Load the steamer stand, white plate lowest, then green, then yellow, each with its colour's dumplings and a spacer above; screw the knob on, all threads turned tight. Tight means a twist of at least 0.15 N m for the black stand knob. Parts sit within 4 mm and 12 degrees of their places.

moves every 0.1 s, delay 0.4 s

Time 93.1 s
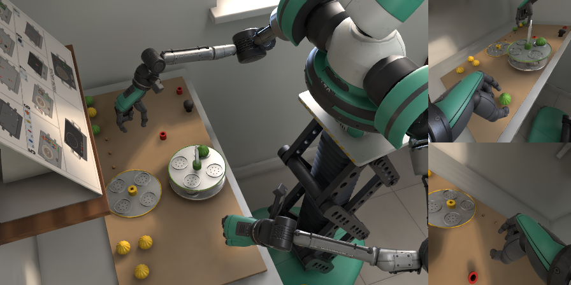C550 R430768489508599487405504468027t515518624i515576626m506543574r490540566l479539560e523734541 L516774401509591541598499482027t515482625i515424626m507456574r490460566l478461559e615717352

R462506514506510504500
R472504510504507503500
R486502505502504502500
R496501501
hold
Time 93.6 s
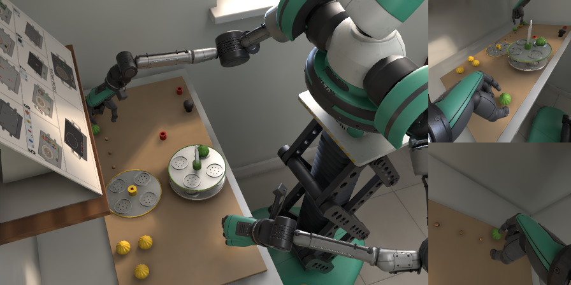C550 R405772500501600498400500491027t515518624i515576626m506543574r490540566l479539560e510728530 L516774401509591541598499482027t515482625i515424626m507456574r490460566l478461559e615717352

hold
hold
hold
hold
hold
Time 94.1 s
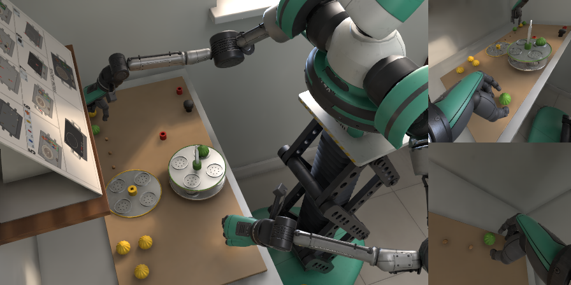C550 R402772501499600499400499494027t515518624i515576626m506543574r490540566l479539560e508726528 L516774401509591541598499482027t515482625i515424626m507456574r490460566l478461559e615717352

hold
R494510497
R489520494
R491523494
R496520497
R499512499
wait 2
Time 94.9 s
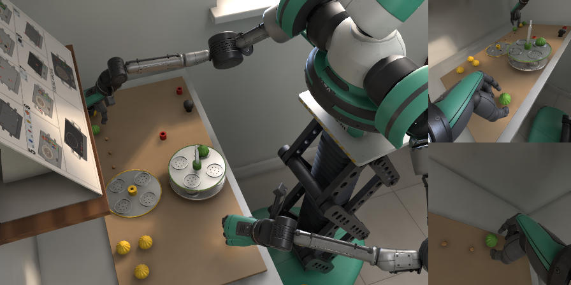C550 R400778499500600499400500494027t515518624i515576626m506543574r490540566l479539560e505725523 L516774401509591541598499482027t515482625i515424626m507456574r490460566l478461559e615717352

Rt500503500i500496500
R500501500t500505500i500494500
Rt500505500i500494500
Rt500505500i500494500
Rt500501500i500494500
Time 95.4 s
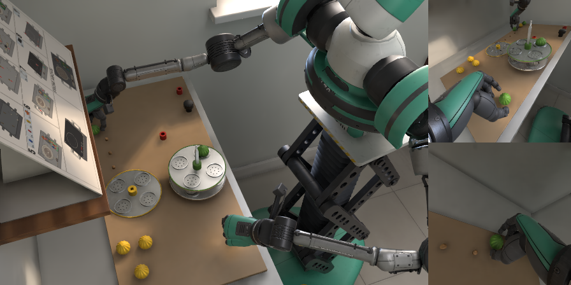C550 R399782499499600499400499494027t515518624i515576626m506543574r490540566l479539560e505725522 L516774401509591541598499482027t515482625i515424626m507456574r490460566l478461559e615717352

Rt500502499i500496499m500500499
Rt500504499i500495499m500500497r500501498l500501498
Rt500507499i500495499r500500497l500500497
Rm500500497r500500497
Rm500500497r500500497l500500498
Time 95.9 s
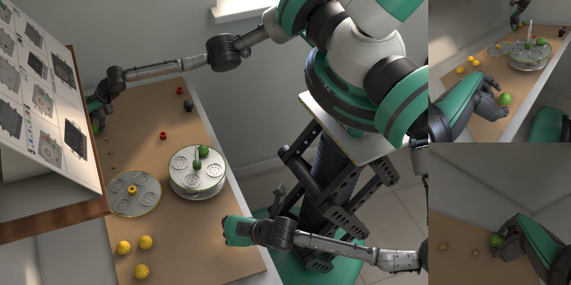C550 R399782499499600499400499494020t515521625i515569626m506543574r490540566l479539560e505725522 L516774401509591541598499482027t515482625i515424626m507456574r490460566l478461559e615717352

Rl500501498
R500498500
R501488499
R504478497500499500500
R512477490500498500500
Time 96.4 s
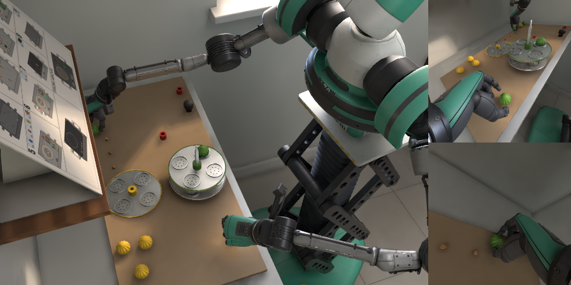C550 R399783499499600499400499494018t515523624i515569626m506543570r490540562l479539556e505725522 L516774401509591541598499482027t515482625i515424626m507456574r490460566l478461559e615717352

R522483481500498500500
R532488474500497500500
R538490469500496500500
R540491467500496500500
R540490466500496499500
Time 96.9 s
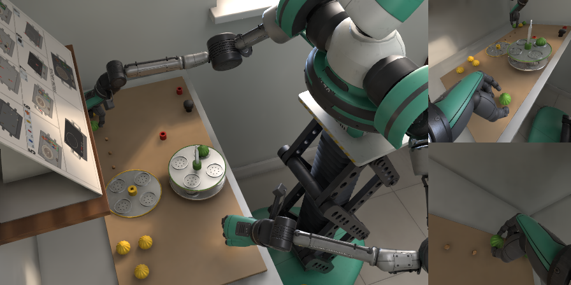C550 R404774494499600499400499492017t515524624i515569626m506543569r490540561l478540555e508728525 L516774401509591541598499482027t515482625i515424626m507456574r490460566l478461559e615717352

R541491466500496499500
R541491465500496499500
R541491466500496499500
R540491466500496500500
R540491466500496500500
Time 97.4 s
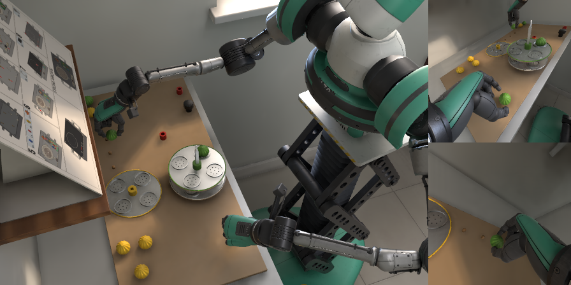C550 R424769477499600500401499485017t515524624i515569626m506543569r490540561l478540555e518736528 L516774401509591541598499482027t515482625i515424626m507456574r490460566l478461559e615717352

R541491466500496499500
R542492468500496499500
R543493469500497499500
R544494471500497500500
R545495473500496500500
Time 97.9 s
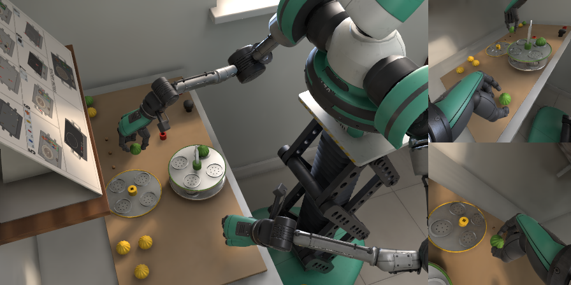C550 R444765460498600500402498478017t515524624i515569626m506543569r490540561l478540555e525741525 L516774401509591541598499482027t515482625i515424626m507456574r490460566l478461559e615717352

R545496475500496499500
R544497477500496499500
R538498482500497500500
R528499488500498500500
R515500494
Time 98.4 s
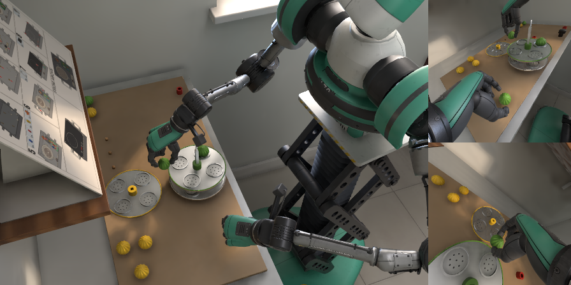C550 R469762444499600500404499471017t515524624i515569626m506543569r490540561l478540555e532745520 L516774401509591541598499482027t515482625i515424626m507456574r490460566l478461559e615717352

R505500498500499499500
hold
hold
hold
hold
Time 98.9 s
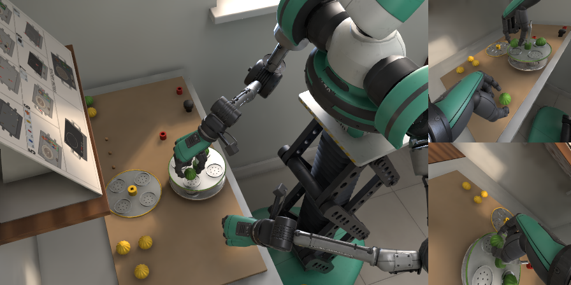C550 R482762438499600500405499468017t515524624i515569626m506543569r490540561l478540555e537747518 L516774401509591541598499482027t515482625i515424626m507456574r490460566l478461559e615717352

hold
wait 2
R500511500 L495510504
R500520500t500503499m500500499r500501499e503500507 L491520508
R500516501t500501500i500499500m500500499r500501500 L492524507
Rt500499500i500501500m500500501r500499500 L496520503
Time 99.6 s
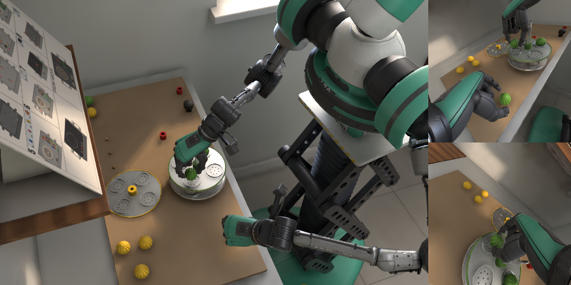C550 R481762438499600500405499468017t515524624i515569626m506543569r490540561l478540555e537747517 L516774401509591541598499482027t515482625i515424626m507456574r490460566l478461559e615717352

Rt500499500i500502500m500500501r500499500 L499513501
Rt500498500i500502500 L500504500499500501500
Rt500497500i500502500 Le499497498
R500500499t500494500i500506500m500500501r500500501l500500501 Lt500495500i500504500
Rt500496500m500500502r500500502l500500502 L500500500t500493500i500506500
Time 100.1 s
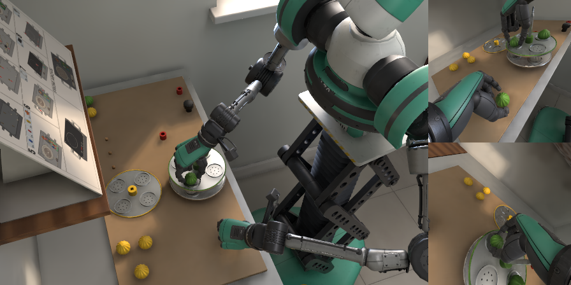C550 R481767438500600500405500468019t515523624i515570626m506543569r490540561l478540555e538747520 L514784403509591541598499482027t515482625i515424626m507456574r490460566l478461559e612722355

Rm500500502r500501503l501499503 L500501500i500506500
Rm500500503r500500503 Lt500495500i500506500
Rm500500503l500500502 Lt500497499i500504499
Rr500500502 Lt500495499i500505499m500500498r500500498l501500499
Rl500500501 Lm500500497r500500497l501500498
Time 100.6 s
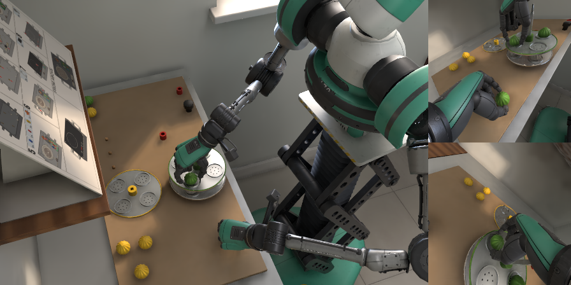C550 R481767438500600500405499468027t515518624i515577626m506543571r490540564l479539558e538747519 L513784403508591541598499481020t515477625i515429626m507456574r490460566l478461559e611721355

Lt500494499i500506499m500500497l500500497
Lm500500497r500500497
hold
hold
R500485500500501500500 L500488501500498500500m500500499r499499499l501499499
R499471501499502500500 L499476505500496500500
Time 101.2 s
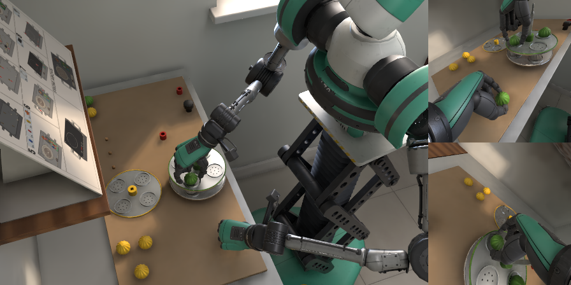C550 R481767438499600500405499468028t515517624i515577626m506543574r490540566l479539559e538747519 L513785403508591541598499481018t515476624i515430626m507456570r491460562l478461556e611721355

R494467506498504501500 L495473515500493500500
R486471512498506501500 L492477527500490500500
R474476522497508500500 L488479538500487500500
R464481531495511500500 L485480544500485500500
R460491537495512501500 L484480546500484500500
R461502540495512502500 L485480546500484500500
